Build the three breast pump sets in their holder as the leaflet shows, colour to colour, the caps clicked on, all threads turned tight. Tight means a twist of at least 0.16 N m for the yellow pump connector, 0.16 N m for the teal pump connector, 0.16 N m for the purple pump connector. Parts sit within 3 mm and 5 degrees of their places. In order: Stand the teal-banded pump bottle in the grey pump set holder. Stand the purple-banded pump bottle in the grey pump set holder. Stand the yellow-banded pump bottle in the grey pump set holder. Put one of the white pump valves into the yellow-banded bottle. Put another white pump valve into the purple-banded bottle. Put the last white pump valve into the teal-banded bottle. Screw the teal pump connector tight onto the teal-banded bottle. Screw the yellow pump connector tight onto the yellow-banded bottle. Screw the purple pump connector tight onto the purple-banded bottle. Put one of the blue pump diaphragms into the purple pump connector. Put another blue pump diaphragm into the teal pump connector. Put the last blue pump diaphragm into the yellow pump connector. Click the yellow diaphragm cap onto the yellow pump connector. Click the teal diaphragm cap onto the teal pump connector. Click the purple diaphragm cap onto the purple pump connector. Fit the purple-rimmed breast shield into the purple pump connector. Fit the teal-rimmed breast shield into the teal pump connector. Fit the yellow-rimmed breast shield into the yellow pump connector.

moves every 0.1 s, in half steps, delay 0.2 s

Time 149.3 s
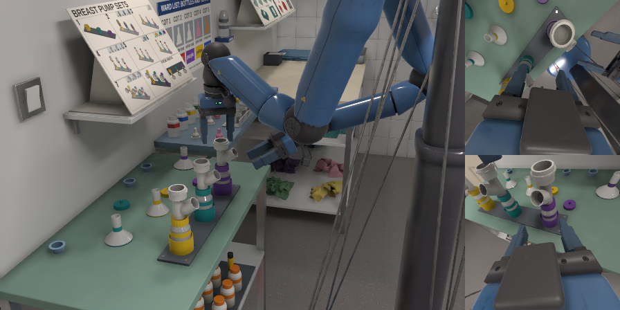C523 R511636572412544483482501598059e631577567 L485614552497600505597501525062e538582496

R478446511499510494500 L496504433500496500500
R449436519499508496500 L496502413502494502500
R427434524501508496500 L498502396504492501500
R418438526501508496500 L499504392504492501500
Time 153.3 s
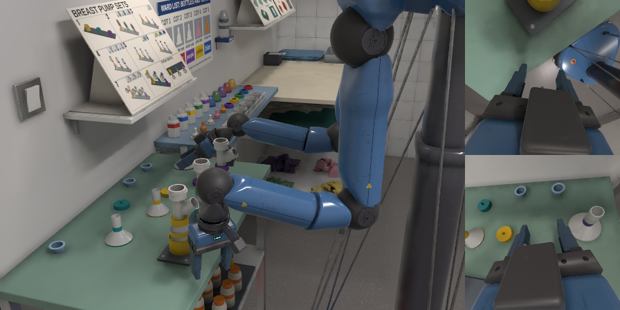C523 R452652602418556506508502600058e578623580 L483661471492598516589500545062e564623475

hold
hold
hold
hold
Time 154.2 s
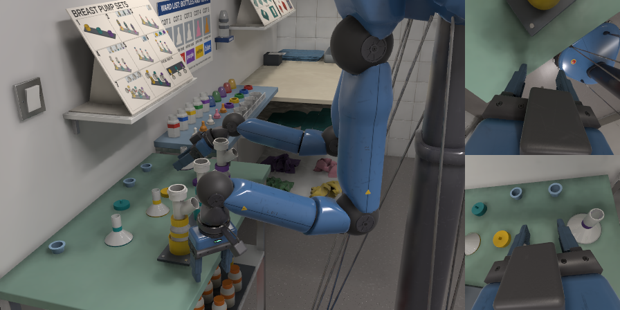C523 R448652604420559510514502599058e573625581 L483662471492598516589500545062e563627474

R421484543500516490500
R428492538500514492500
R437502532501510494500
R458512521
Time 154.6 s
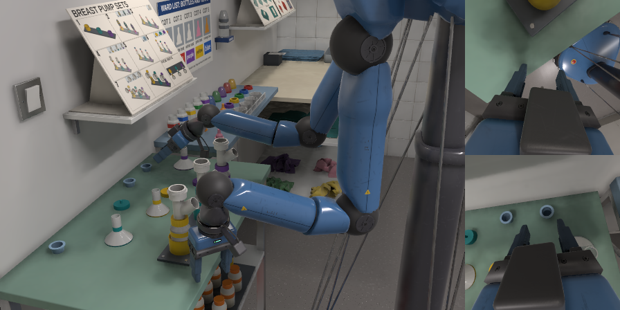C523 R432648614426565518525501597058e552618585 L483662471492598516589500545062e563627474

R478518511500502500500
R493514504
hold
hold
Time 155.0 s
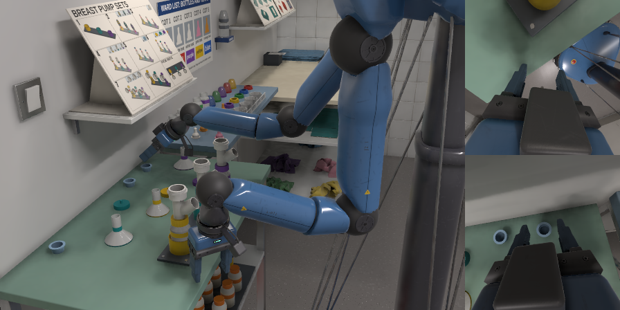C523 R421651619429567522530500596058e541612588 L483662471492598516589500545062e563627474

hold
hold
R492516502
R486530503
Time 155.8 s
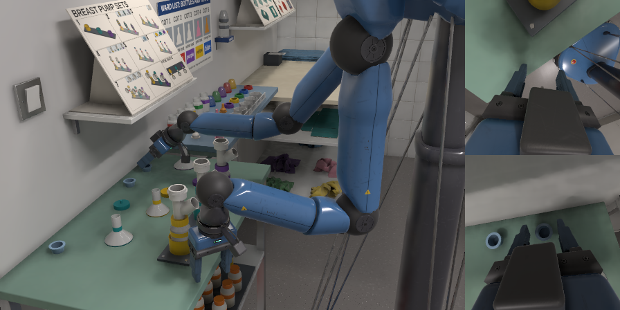C523 R419657620429567522530500596058e538610589 L483662471492598516589500545062e563627474

hold
R500498500500500500476
R500500500
R500502500
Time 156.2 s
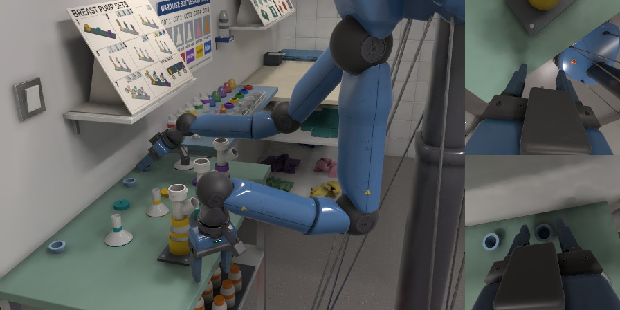C523 R418659620429567522530500595058e537609589 L483662471492598516589500545062e563627474

R500502500
hold
hold
hold
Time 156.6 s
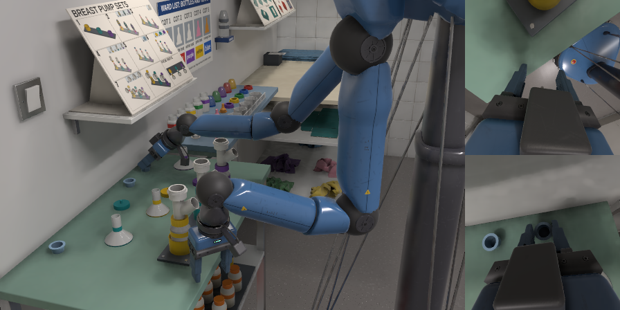C523 R418659620429567522530500596038e537609589 L483662471492598516589500545062e563627474

hold
R502476500
R510450498
R540438494
R569438487500502500500
R588448483
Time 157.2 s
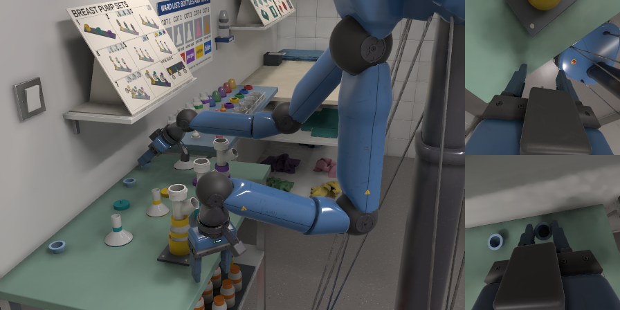C523 R419654620429567522530500595038e539610589 L483662471492598516589500545062e563627474

R598458481500502500500
R598462479500502500500
R595458476500502500500
R592452470500504500500
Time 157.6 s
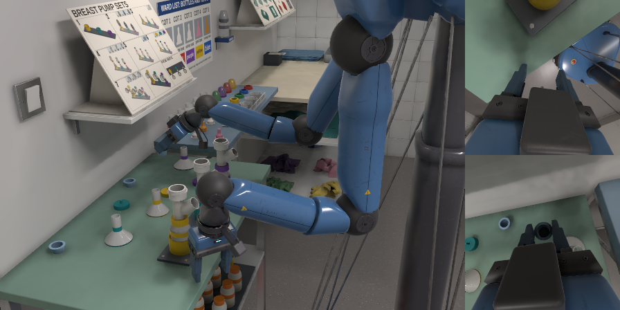C523 R437642616429567523531500595038e555620585 L483662471492598516589500545062e563627474

R587448465500506500500
R579442457500506500500
R571438448500504498500
R565440439500504498500
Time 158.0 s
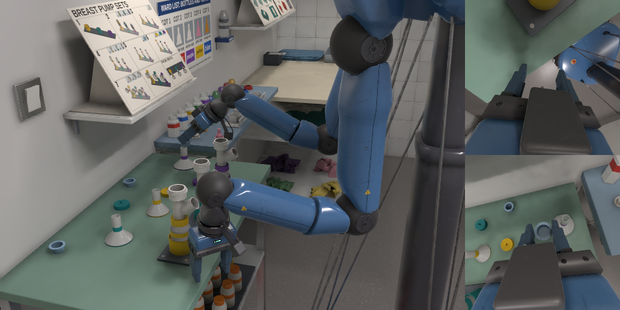C523 R458631609430566525534500594038e570625580 L483662471492598516589500545062e563627474

R561444432500504500500
R557452422
R552458415500502500500
R550466416500506500500
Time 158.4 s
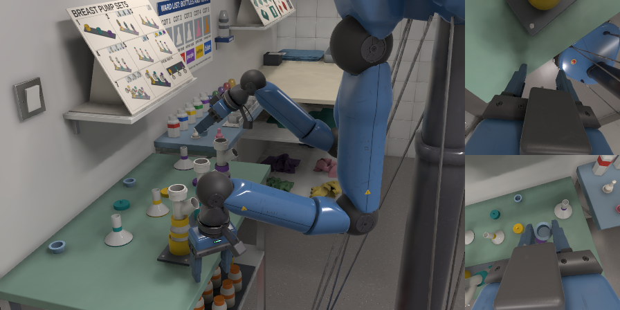C523 R472618596431567527537500593038e577626577 L483662471492598516589500545062e563627474

R543476425500508500500
R528498449500506498500
R513516475
R504518491500502500500
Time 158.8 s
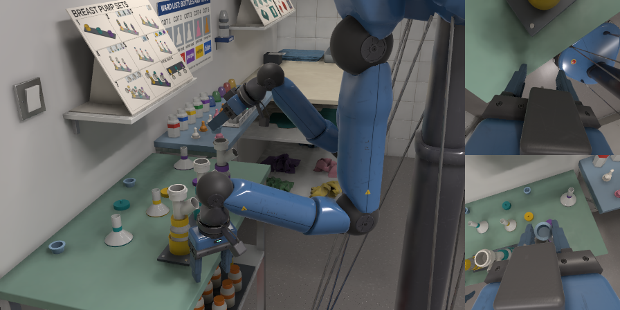C523 R483610578432566530540500592038e580626574 L483662471492598516589500545062e563627474

hold
hold
hold
hold
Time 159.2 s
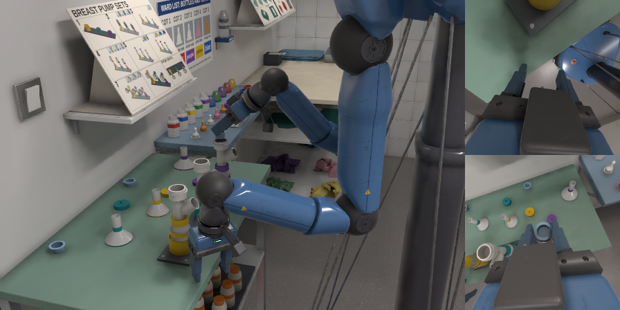C523 R485613574432567532542500591038e582627574 L483662471492598516589500545062e563627474

R502510498
R503522497
R502522498
R502518500
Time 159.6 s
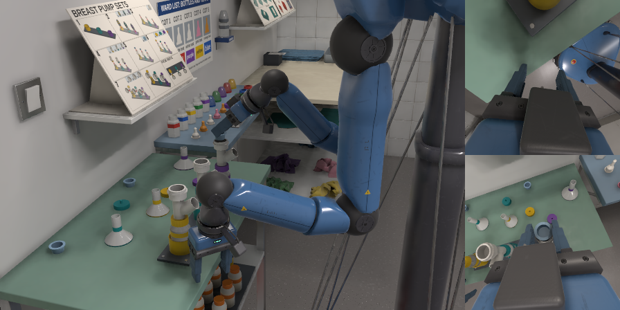C523 R485614574432567531542500591038e583627574 L483662471492598516589500545062e563627474

R502512500
R500506500
hold
R498502500
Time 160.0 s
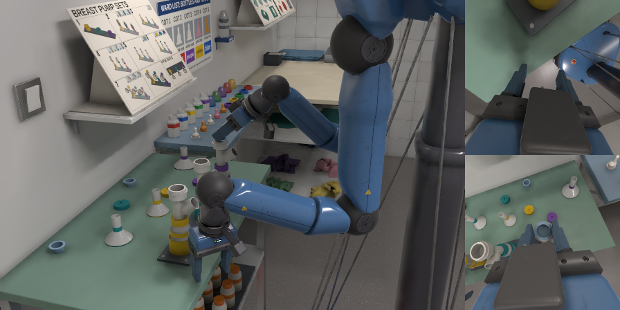C523 R486617574432567531542500591038e586627575 L483662471492598516589500545062e563627474

R498502500500500500520
hold
hold
hold
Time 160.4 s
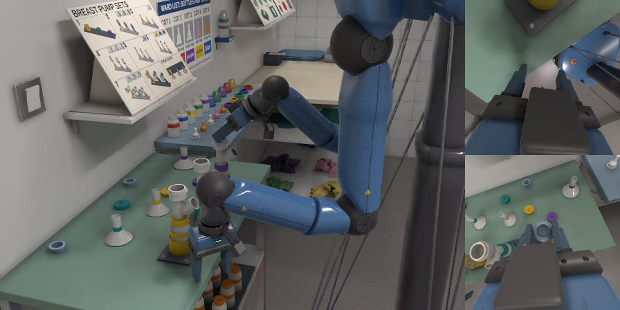C523 R486618574432567531542500591038e586627575 L483662471492598516589500545062e563627474

hold
hold
hold
hold
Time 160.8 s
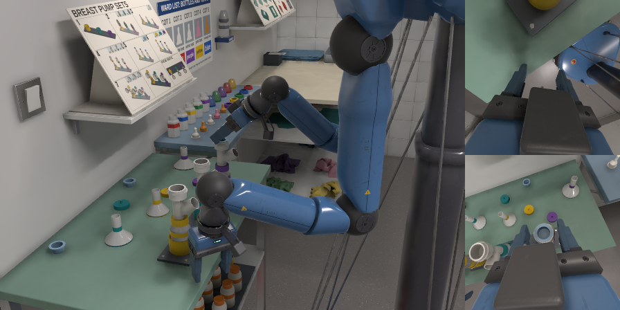C523 R485618574432567531542500591058e586627575 L483662471492598516589500545062e563627474

hold
R493480504500496498500
R479468508501490496500
R451492519506474489500
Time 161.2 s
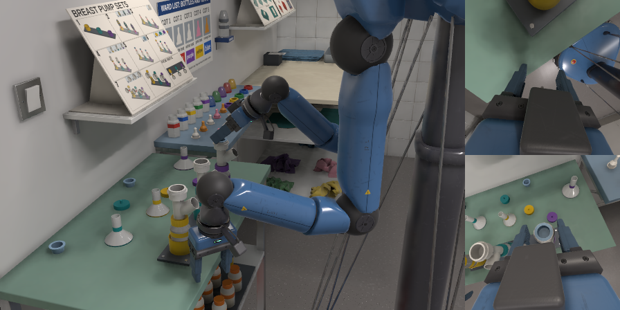C523 R485617574433567531541500591058e586627575 L483662471492598516589500545062e563627474

R427526530508458482500
R419542540506456482500
R419548544503458487500
R421552543500460492500
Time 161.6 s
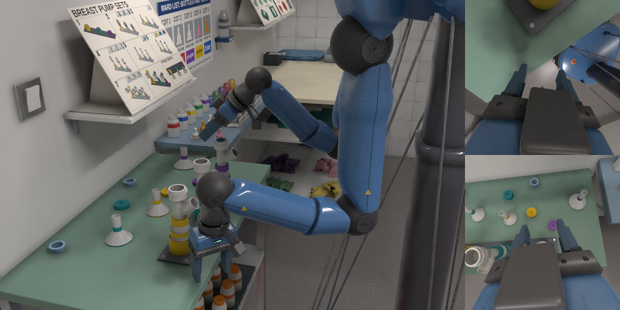C523 R473618579434573518519493598058e576626575 L483662470492598516589500545062e563627474

R424556539499462494500
R425562530494458499500
R423566524487454505500
R419562515484464514500
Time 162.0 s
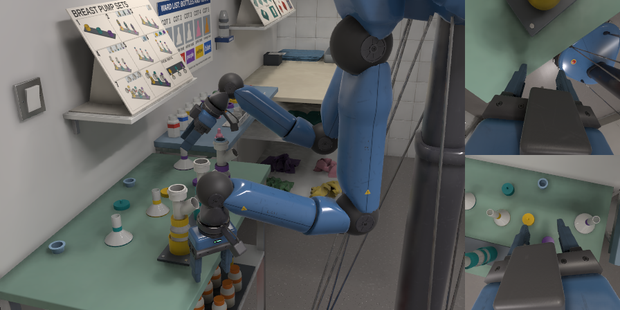C523 R456630588436577498488493599058e564623579 L483662471492598516589500545062e563627474

R413556506486478519500
R408548499491490514500
R403540496
R405532494498500502500
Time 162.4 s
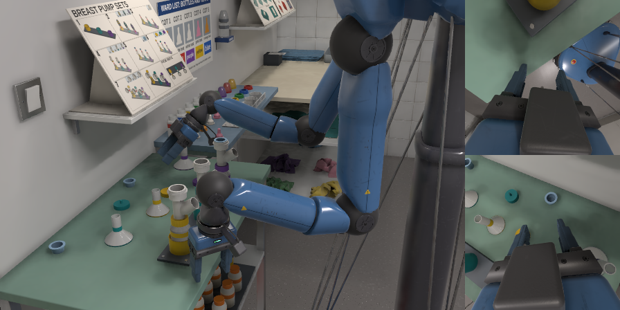C523 R437643592432569475465500594058e555619586 L483662471492598516589500545062e563627474

R412528492
R433520492
R456512493
R481506496
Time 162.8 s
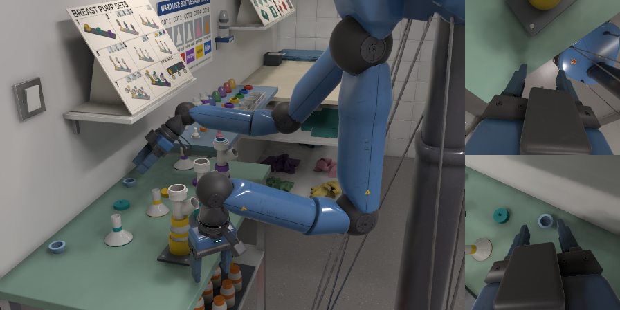C523 R417650591431567473465501594058e537609589 L483662471492598516589500545062e563627474

hold
hold
hold
hold
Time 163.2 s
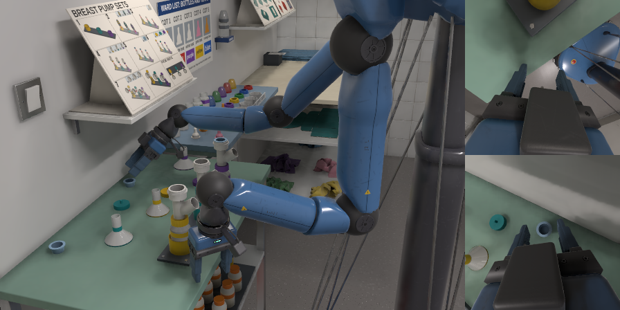C523 R413651591431567474465501594058e531605589 L483662471492598516589500545062e563627474

R491516496
R484530493
R486532493
R491528496
R495516497
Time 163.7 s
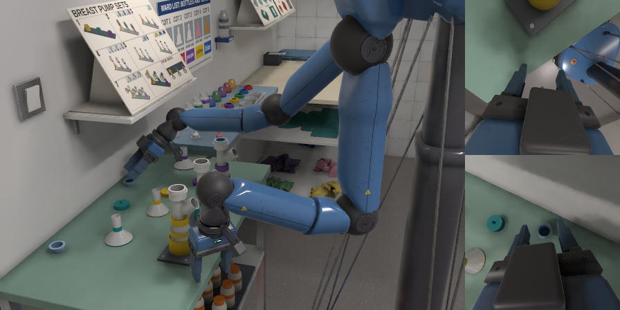C523 R411655590431567474465501594058e529603589 L483662471492598516589500545062e563627474

hold
hold
R500500502500500502476
hold
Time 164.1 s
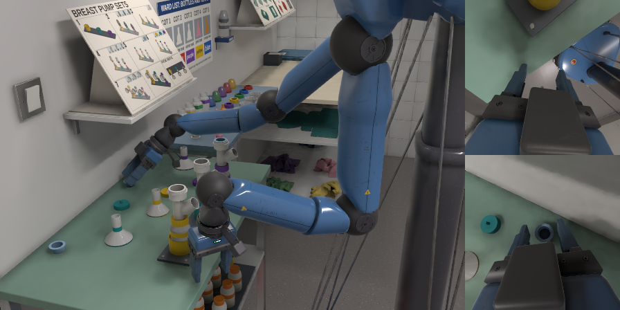C523 R410659589431567474465501594058e527600589 L483662471492598516589500545062e563627474

R500500500
hold
R500500498
hold
